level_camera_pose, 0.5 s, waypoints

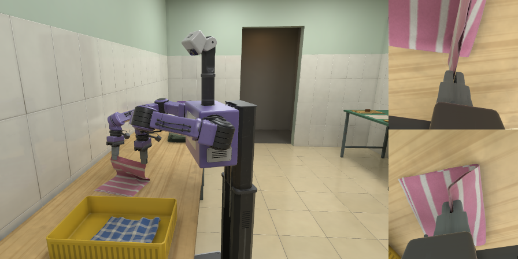R -446 484 1318, -6 99 -16, 35 17 92, 3. L -270 483 1252, 1 100 2, 36 -2 93, 2. Base. Camera 616, 0 24 97, 100 1 0
R389621580494599484535517592003 L433621563501600502536498593002 B500500500

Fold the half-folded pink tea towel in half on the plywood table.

R384625568500600501535499594001 L428625551504599512534487593000
